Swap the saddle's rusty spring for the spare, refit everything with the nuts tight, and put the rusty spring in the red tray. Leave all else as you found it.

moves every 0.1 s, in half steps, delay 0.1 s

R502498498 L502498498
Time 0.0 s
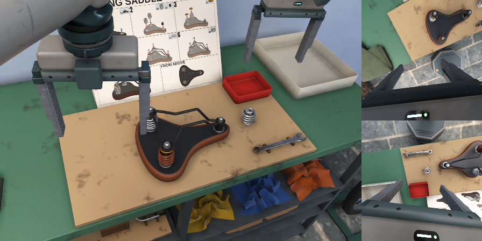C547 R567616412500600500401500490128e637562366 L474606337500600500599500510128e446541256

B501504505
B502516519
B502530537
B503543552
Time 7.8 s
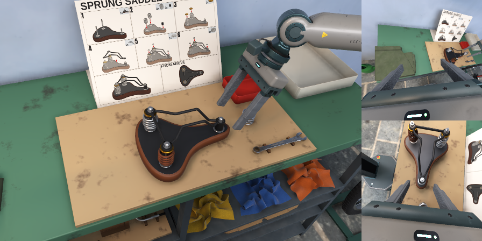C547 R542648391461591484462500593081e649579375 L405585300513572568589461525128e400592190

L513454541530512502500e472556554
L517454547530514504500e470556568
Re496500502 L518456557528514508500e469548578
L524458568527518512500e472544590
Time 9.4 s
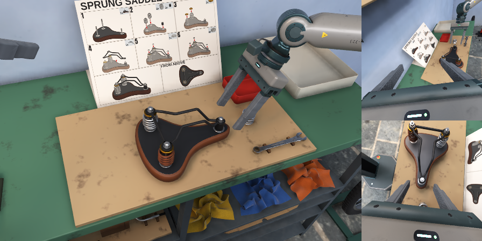C547 R542648391461591484462500593081e649579375 L436574363539559571577521440128e393600264

L586528566495564548500e551440604
L586524558495562546500e558442602
L585522552497562544500e562442596
L581520543497562542500e565436584
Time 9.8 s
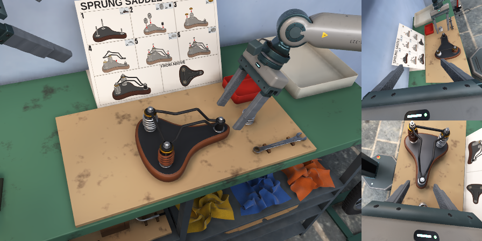C547 R542648391461591484462500593081e649579375 L452579377544574550535537414128e404587287

L576516537497560540500e567438576
L570512531498558538500e571436573
L566508526498558536500e574438567
L563506522498556536500e576438559
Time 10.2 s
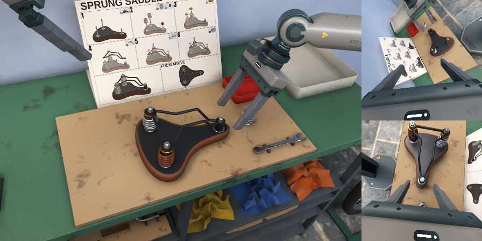C547 R542648391461591484462500593081e649579375 L466583383541585533493539408128e416576299

L557504518498554534500e577440553
L553500513498550532500e577442547
L548496509498548528500e575446543
L544494505496546528500e576448537
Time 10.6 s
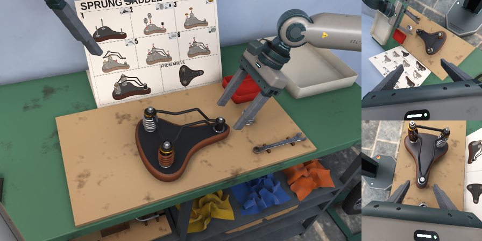C547 R542648391461591484462500593081e649579375 L474583386533592521460534415128e426568306

L538492504496544526500e576450533
L536490502496542524500e574454529
L532488500497538522500e571458525
L528486500497536520500e569462522
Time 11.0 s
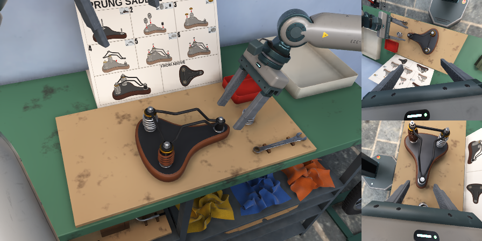C547 R542648391461591484462500593081e649579375 L482583388523597511434523429128e439559311

L526484498497532520500e565464518
L524484496497530518500e561468516
L520484495497528516500e557472514
L516484495497524514500e553476511
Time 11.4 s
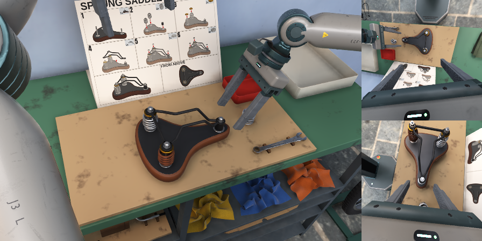C547 R542648391461591484462500593081e649579375 L487580388513599505419513444128e450552314

L514484495497522512500e549480511
L514486493497520510500e546482509
L512486493497516510500e540486509
L510488495497514508500e538488508
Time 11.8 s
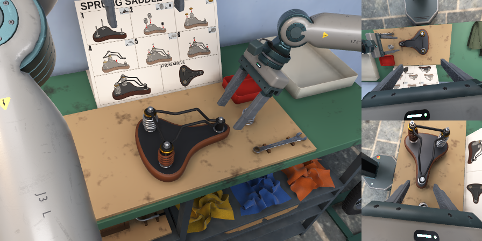C547 R542648391461591484462500593081e649579375 L490578388505600501410505457128e459547315

L506488494499512508500
L504490494500510506500
L502492494
L502496496500504502500
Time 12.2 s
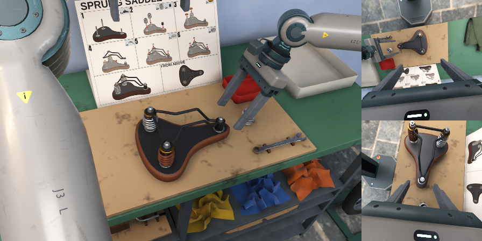C547 R542648391461591484462500593081e649579375 L491576387501600500407501463128e462545315

hold
hold
hold
hold
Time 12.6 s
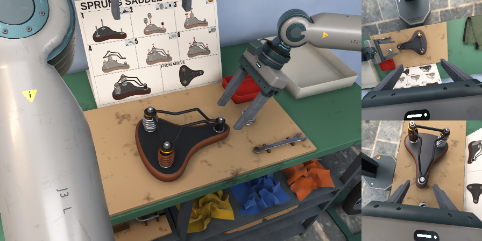C547 R542648391461591484462500593081e649579375 L492576387500600500407500464128e463545315

hold
L498498494
L497498492
hold
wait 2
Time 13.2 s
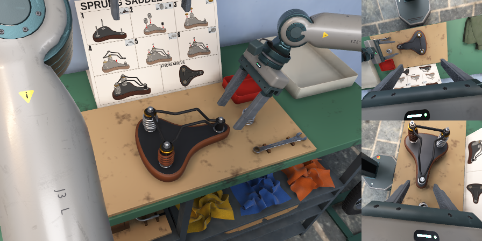C547 R542648391461591484462500593081e649579375 L491576387500600500407500464128e463545315

hold
L500520496500500500460e496502500
L500544496500500500460e480504495
L498578496500500500460e460518495
L496602496500500500460e448534501
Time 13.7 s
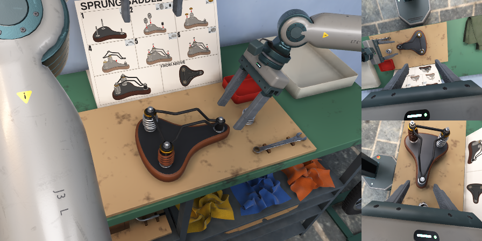C547 R542648391461591484462500593081e649579375 L492579387500600500407500464088e461544314

L496620496500500498460e443546508
L498626496500500498472e445552509
L500628496e451556511
L500626496e457558513
